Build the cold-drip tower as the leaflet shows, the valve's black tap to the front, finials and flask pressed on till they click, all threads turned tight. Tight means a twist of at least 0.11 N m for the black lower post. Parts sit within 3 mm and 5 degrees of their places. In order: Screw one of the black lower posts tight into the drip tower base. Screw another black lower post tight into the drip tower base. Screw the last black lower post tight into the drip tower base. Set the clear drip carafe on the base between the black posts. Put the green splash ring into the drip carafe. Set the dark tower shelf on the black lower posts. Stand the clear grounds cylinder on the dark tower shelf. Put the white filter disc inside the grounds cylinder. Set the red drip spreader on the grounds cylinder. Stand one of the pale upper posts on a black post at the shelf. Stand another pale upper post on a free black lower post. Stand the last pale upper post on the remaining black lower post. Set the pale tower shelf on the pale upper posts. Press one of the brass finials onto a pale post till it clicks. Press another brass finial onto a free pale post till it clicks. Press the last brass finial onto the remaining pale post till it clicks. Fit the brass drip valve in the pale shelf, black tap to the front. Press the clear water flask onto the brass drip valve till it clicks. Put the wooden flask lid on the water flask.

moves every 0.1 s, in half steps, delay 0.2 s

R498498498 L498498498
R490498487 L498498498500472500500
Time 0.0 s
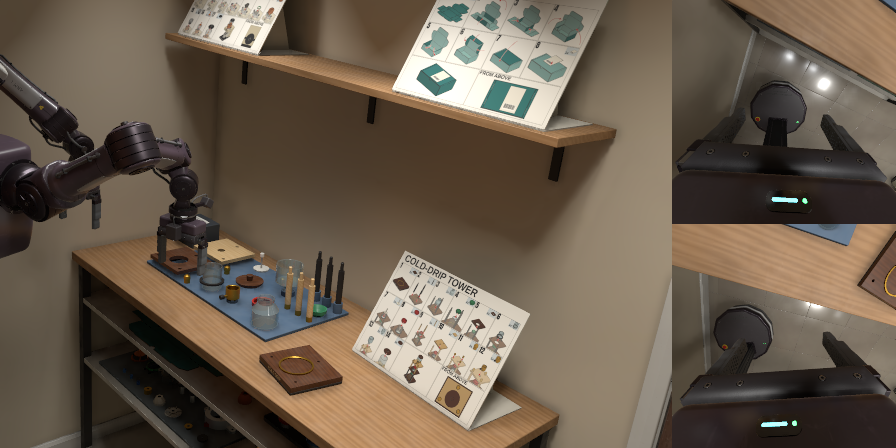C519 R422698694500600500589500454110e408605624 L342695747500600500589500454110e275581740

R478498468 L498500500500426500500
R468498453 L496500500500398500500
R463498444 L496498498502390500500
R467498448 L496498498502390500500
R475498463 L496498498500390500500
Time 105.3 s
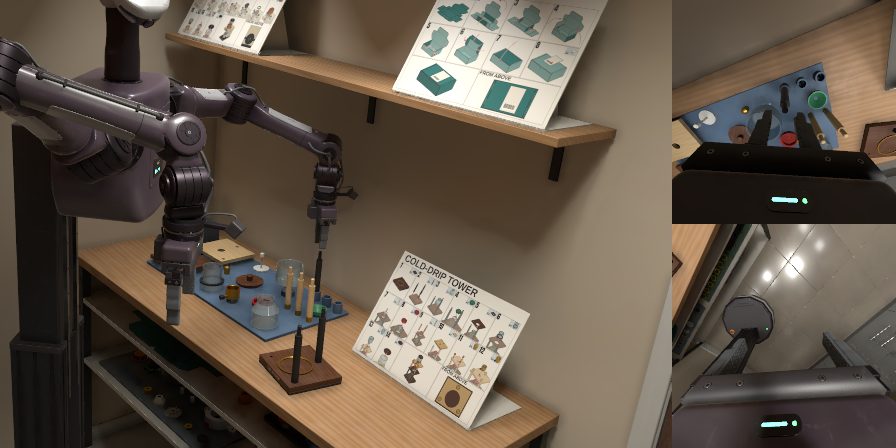C519 R450651544500600500498500400110e380556528 L509706775500600500531500405034e442605764

L500550498
L500560498
L498562498
L498554498
L498540498
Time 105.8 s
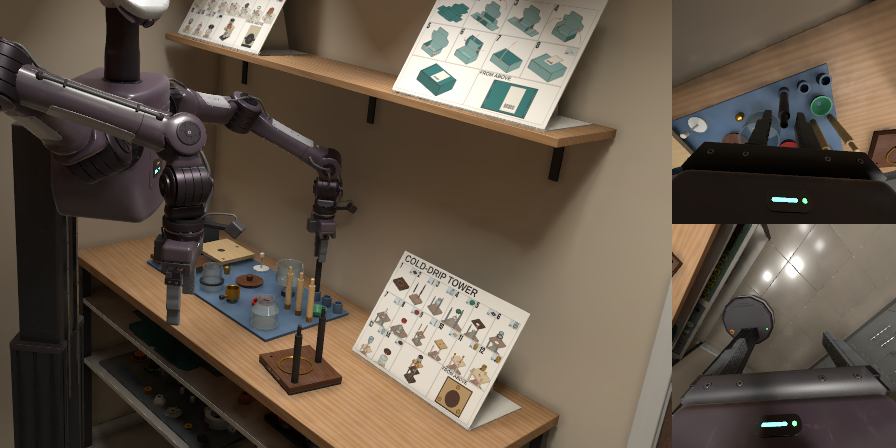C519 R450651544500600500498500400110e380556528 L509720774500600500531500405034e446612759

L498526498
L496512500
hold
hold
L498496498500500500466
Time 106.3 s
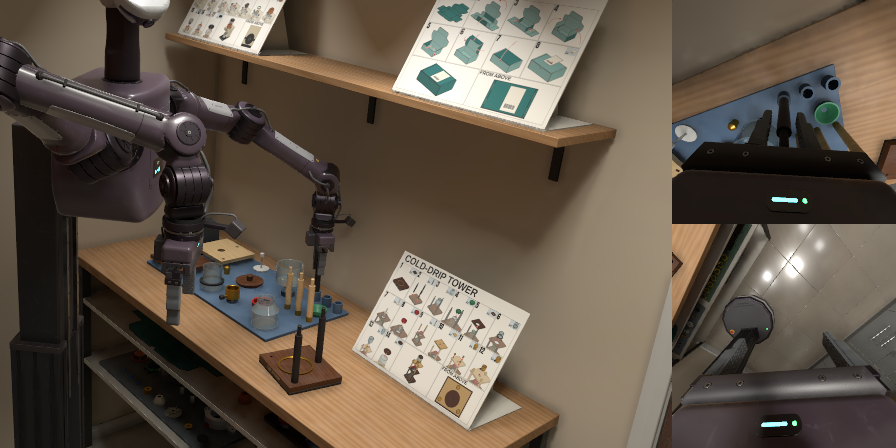C519 R450651544500600500498500400110e380556528 L509727774500600500531500405034e448616757

hold
L498498498
hold
hold
hold
hold
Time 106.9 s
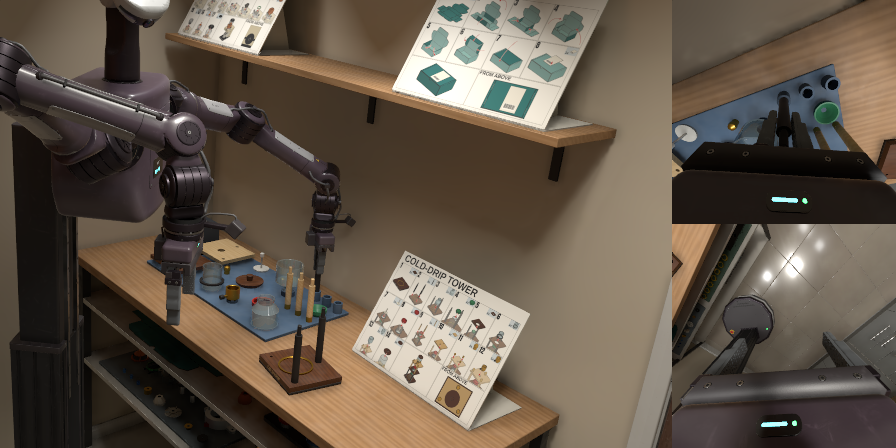C519 R450651544500600500498500400110e380556528 L509727774500600500531500405017e448616757

hold
L498476500e497482504
L498454498e490468513
L499446494500502500500
L502450486500504500500
L513460460500508500500
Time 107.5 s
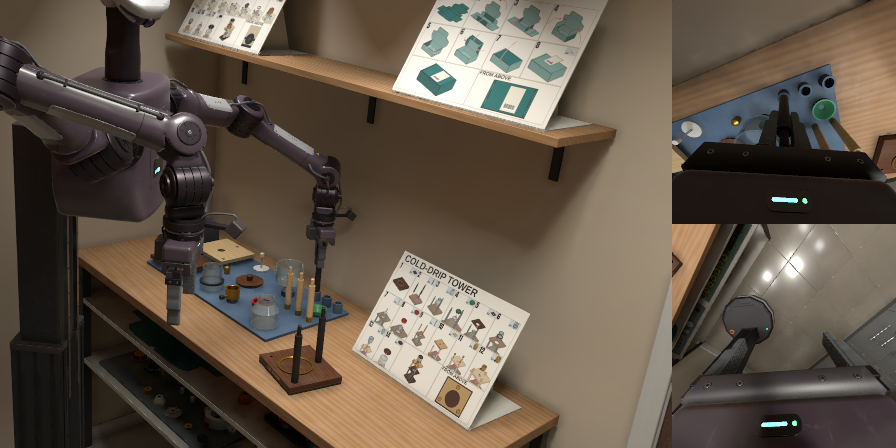C519 R450651544500600500498500400110e380556528 L509719774500600500530500405016e446611760

L524472431500514500500
L529482410500518500500
L532488401500518500500
L526492400500520500500
L522496399500522500500e535498470
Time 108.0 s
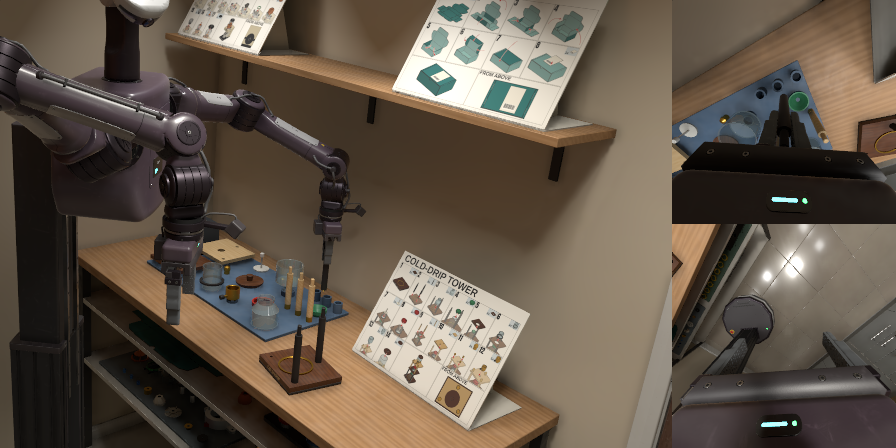C519 R450651544500600500498500400110e380556528 L515713758500600500519500402016e448608759

L514498398500522500500e533500470
L506500397500522500500e529502470
L495502396500522500500e527502471
L486502399498522500500
L472502403498524500500
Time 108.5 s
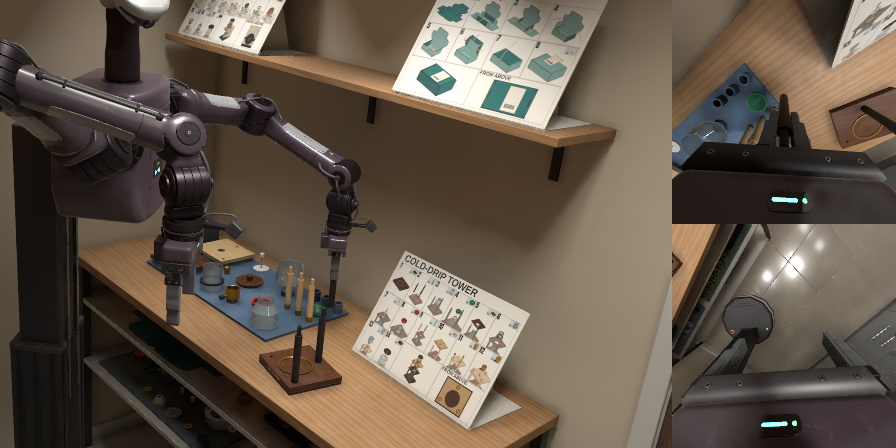C519 R450651544500600500498500400110e380556528 L519712727500600500496500400016e457609750

L460500404500524500500
L449500409500522500500
L439502415500522500500e509502489
L434504421498522500500e509502489
L430504424498520500500
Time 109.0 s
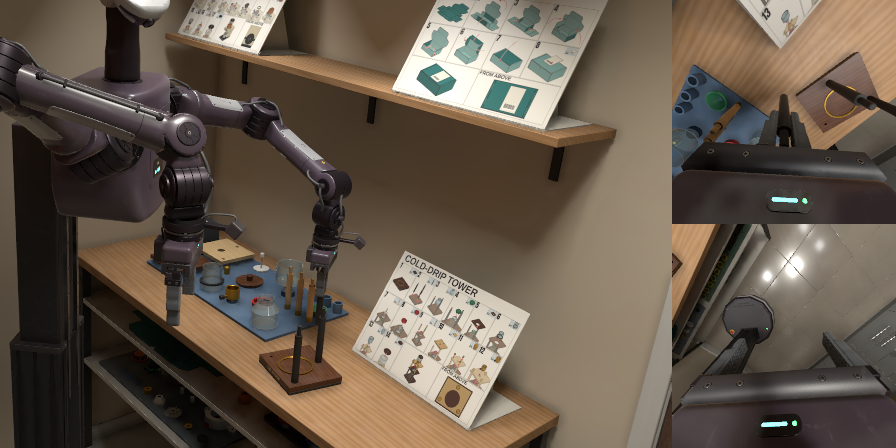C519 R450651544500600500498500400110e380556528 L508713701500600500474500403016e460610747

L425508428500520500500
L426512434500518500500
L433518444500516500500
L444522456500514500500
L465524474
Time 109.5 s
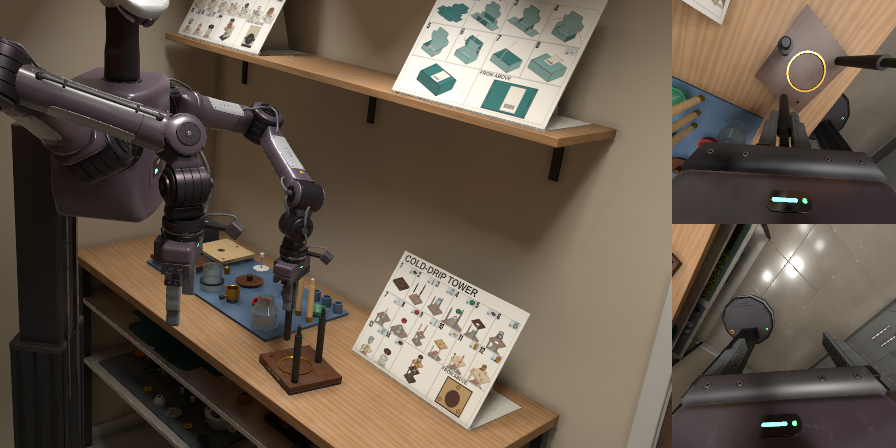C519 R450651544500600500498500400110e380556528 L488716682500600500457500409016e462614743

L485524490498502500500
L494514499
hold
hold
hold
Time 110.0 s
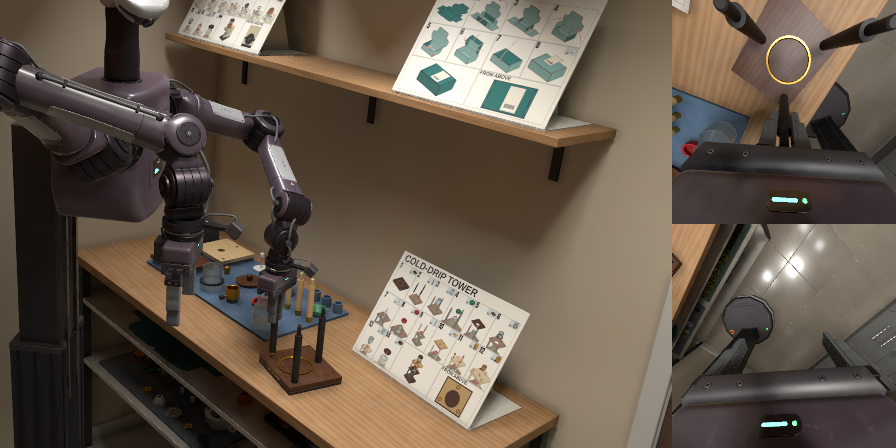C519 R450651544500600500498500400110e380556528 L484721678500600500454500411016e463617741

hold
hold
L500500502
L500500504
hold
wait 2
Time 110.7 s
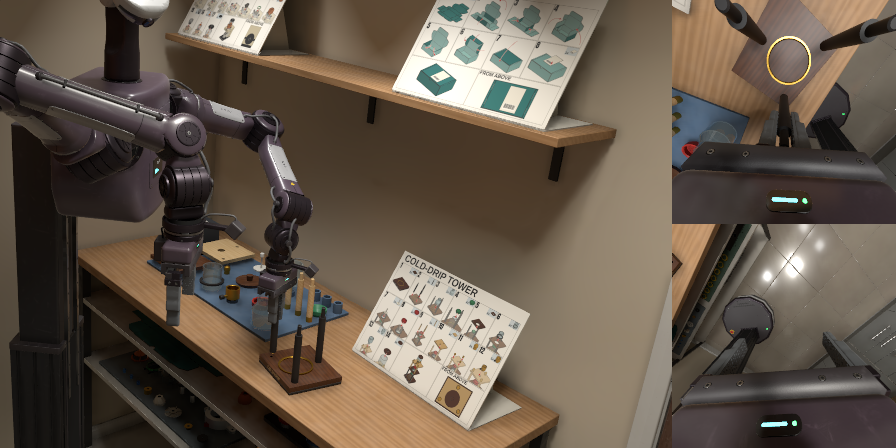C519 R450651544500600500498500400110e380556528 L484721679500600500454500411016e462617741

L496500502
L494504503502502500500e505496495
L492506503
L496506502500500500500
L498508502
L498508502
L498508502
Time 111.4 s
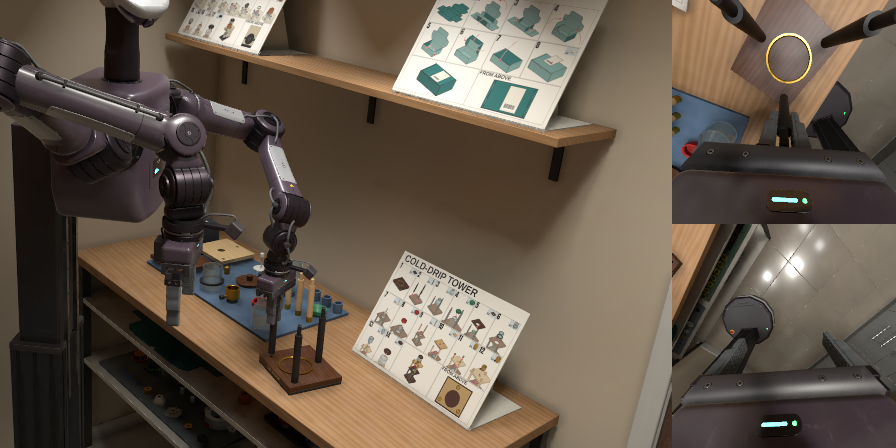C519 R450651544500600500498500400110e380556528 L483723679500600500454500411016e463617740

L498506502
L498504502
hold
hold
hold
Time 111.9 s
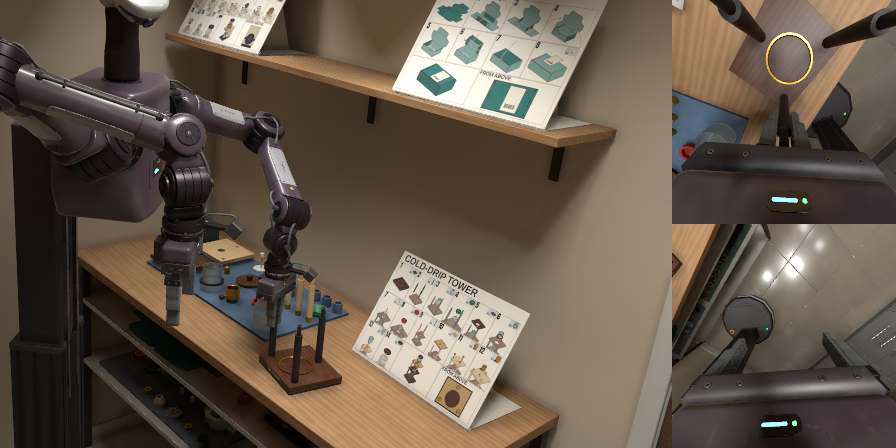C519 R450651544500600500498500400110e380556528 L483724679500600500454500411016e463618740

L496504502500546500500
L496504502500592500500e513482490
L496504502500608500500
L496504500500610500500e516478484
L496504500500610500500
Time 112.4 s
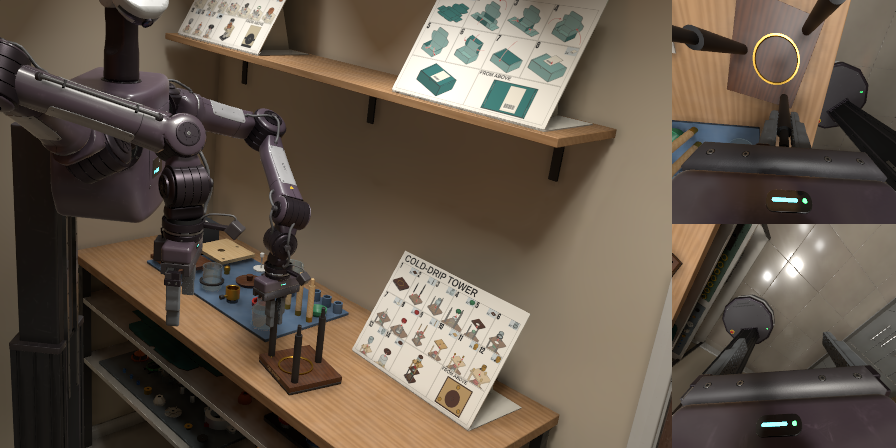C519 R449651544500600500498500400110e380556528 L483724679500600500415500448016e465615739

L496504500500610500500e516476482
L496504500500610500500
L496504500500610500500
L496504500500610500500e509486489
L494504501500610500500e503500494
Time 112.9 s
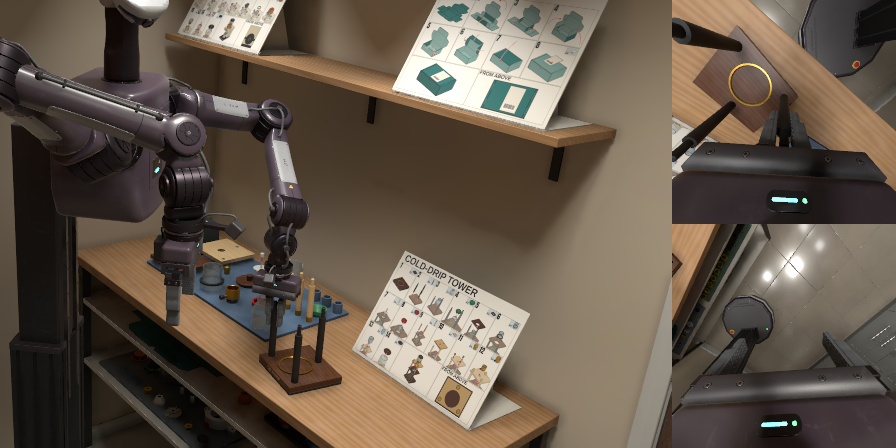C519 R450651544500600500498500400110e380556528 L484724679500600500411500546016e469608735

L494504501500610500500e502500498
L494504503500610500500e500506498
L494504503500612500500e500506498
L494504503500610500500e500502500
L494504503500610500500e502504496
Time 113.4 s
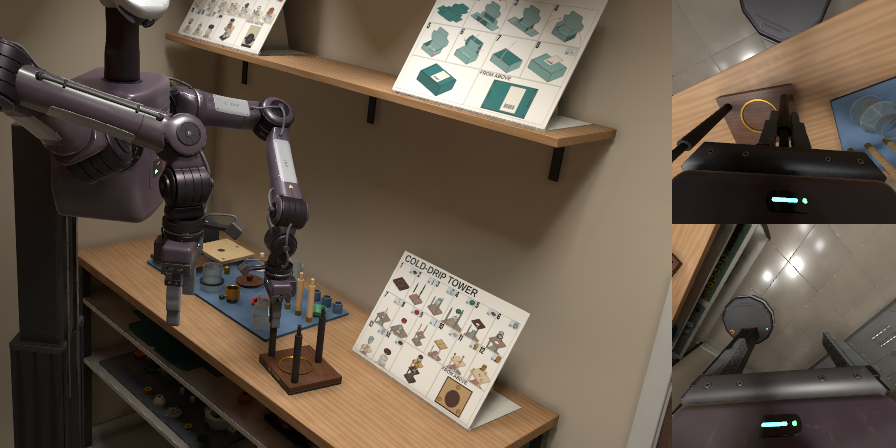C519 R450651544500600500498500400110e380556528 L484724679500600500494500600016e469607735

L494504503500610500500e503500494
L494504503500610500500e500506498
L494504503500610500500e500506498
L494504503500610500500e500502500
L494504503500610500500e502504496
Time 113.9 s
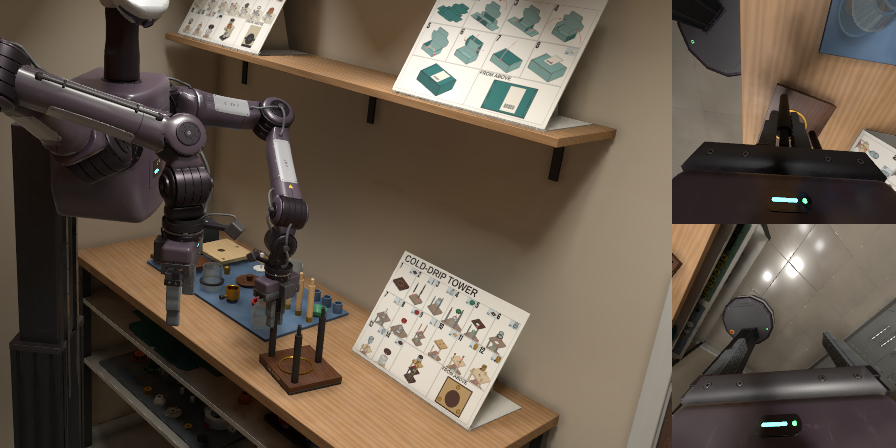C519 R450651544500600500498500400110e380556528 L484724679500600500583500556016e469607735

L494504503500610500500e503500494
L494504503500610500500e500506498
L496506502500610500500
L496506502500604500513
L496506502500568500500
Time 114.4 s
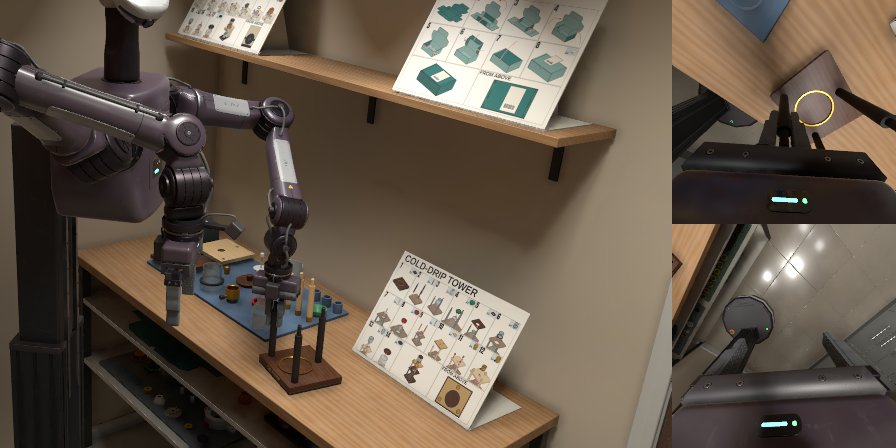C519 R450651544500600500498500400110e380556528 L484724679500600500595500468016e469607734

L496506502500526500500
hold
hold
hold
hold
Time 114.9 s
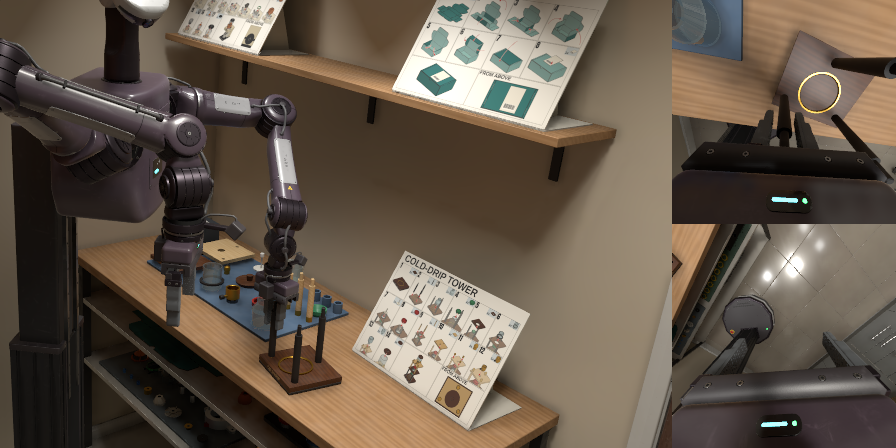C519 R450651544500600500498500400110e380556528 L483725679500600500574500433029e470605732

hold
L498498502
hold
hold
hold
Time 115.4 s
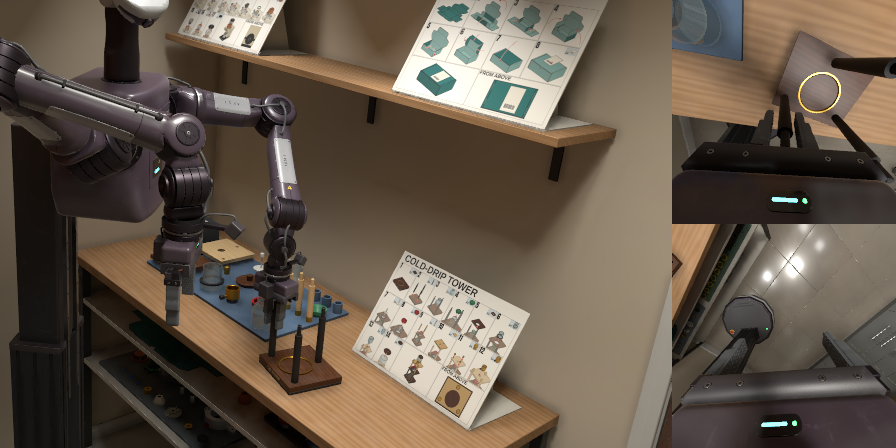C519 R450651544500600500498500400110e380556528 L483725679500600500574500433029e470605732

L498500502500456500500
L498498502500412500500
L498498502500396498500
L498500502500394498500
L498500502498394500500
